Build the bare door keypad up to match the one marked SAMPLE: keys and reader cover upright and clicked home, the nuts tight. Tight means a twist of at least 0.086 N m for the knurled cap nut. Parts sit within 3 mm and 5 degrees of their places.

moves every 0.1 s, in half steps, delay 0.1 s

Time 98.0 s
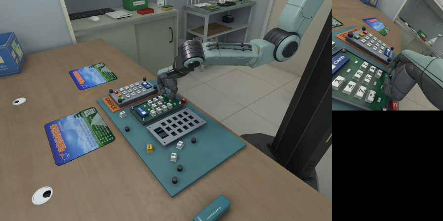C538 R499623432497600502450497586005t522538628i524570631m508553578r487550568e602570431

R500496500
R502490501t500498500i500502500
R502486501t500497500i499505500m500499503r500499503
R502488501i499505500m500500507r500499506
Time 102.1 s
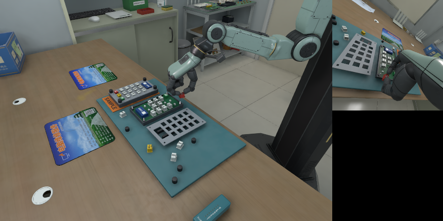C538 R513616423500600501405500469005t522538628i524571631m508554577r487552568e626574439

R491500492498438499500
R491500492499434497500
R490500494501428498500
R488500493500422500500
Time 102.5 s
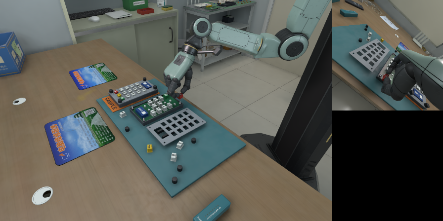C538 R512616421500600500431500428005t522538628i524571631m508554577r487552568e616573440

R487500490498418499500
R487500490499414497500
R487500490501410498500
R487498490501410498500
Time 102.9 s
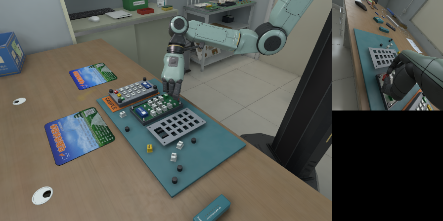C538 R509616419499600500488500401005t522538628i524571631m508554577r487552568e596568443

R490500489501416498500
R492504490502426497500
R494508494502448497500
R498510496501476498500
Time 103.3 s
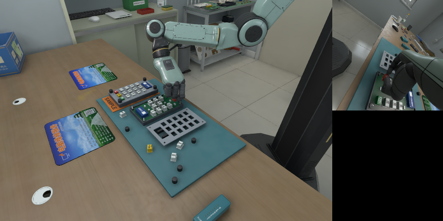C538 R507617417499600500547500412005t522538628i524571631m508554577r487552568e576559441

R500512500500494500500t501504499i501495497
R500510500
R500506500
hold
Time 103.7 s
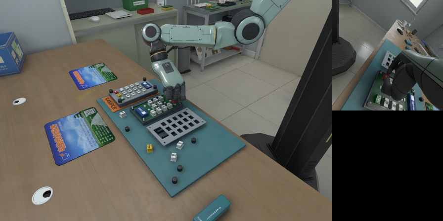C538 R507619417500600500552500415005t523538629i524570630m508554577r487552568e572557440

hold
hold
R501502498503496495500
R503504499504494490500
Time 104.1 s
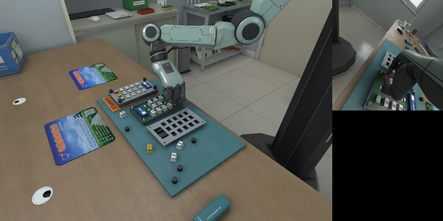C538 R507619417500600500552500415005t523537629i524570630m508554577r487552568e572557440

R501504498503496492500
R498504499
R500504500
R502504501
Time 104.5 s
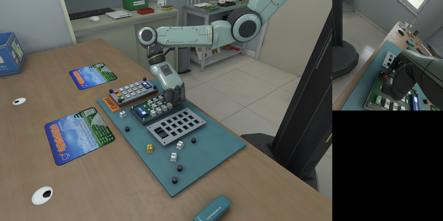C538 R507620417505600502554499416005t523537629i524570630m508554577r487552568e568554439

R502506501
R500510500
R500512500
R500510500
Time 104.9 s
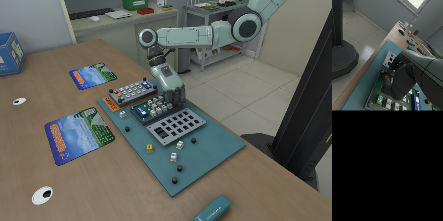C538 R507622417505600502554499416005t523537629i524570630m508554577r487552568e568554439

R500512500
R500516500
hold
hold
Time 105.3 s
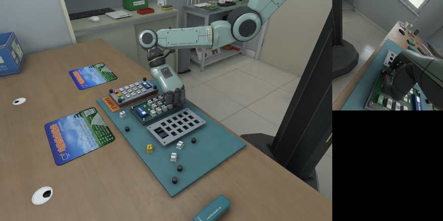C538 R507623417504600502554499416005t523538628i524571630m508554577r487552568e568554439

R500506500t500503499i501497499
R502502501t500501500i500499500
R500500500t500499500i500501500
R500496500
R500490500t500498500i500501500
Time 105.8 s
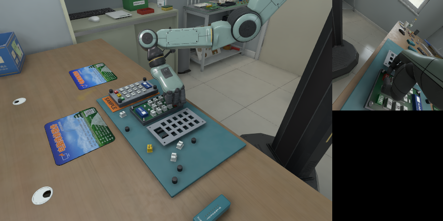C538 R507623417505600502554499416006t523538628i524571630m508554577r487552568e568554439

R500486500t500497500i499505500m500499503r500499503
R500488500t500499500m500499507r500499506
R501492494500504500500m500498509r500499506
R502494473500516500500m500500507r500499506
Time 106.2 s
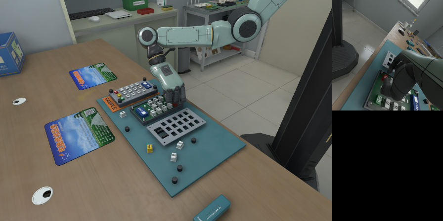C538 R507621417504600502554499416010t523535628i524575630m508553580r487551571e569554439

R503496450499532502500m500500506r500498505
R505498428501548503500r500498505
R507498410499558502500r500499503
R507500405498562503500
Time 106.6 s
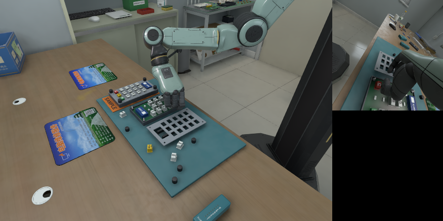C538 R507620406504600502533500406009t523536628i523576630m508552589r487548578e575559437

R507500405500562504500
R506500407500560504500
R507500410497558505500
R505500416497554505500
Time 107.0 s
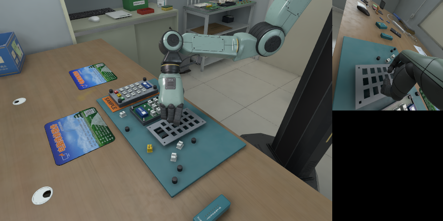C538 R508619385503600501487501401009t523536628i523576630m508552589r487548579e590566432

R504500422500550504500
R503506434500542504500
R505512447500534504500
R503518469499520502500
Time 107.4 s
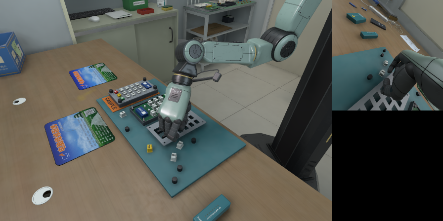C538 R509620369501600500452501413009t523536628i523576630m508552589r487548580e599569428

R500522488
R498522499499502502500
R499516502
R502508501
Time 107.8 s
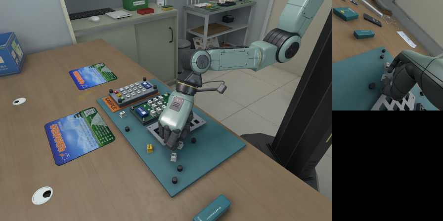C538 R509624364500600500444500417009t523536628i523576630m508552589r487548580e600569427

hold
R500500500
hold
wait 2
Rt499503501i500497501
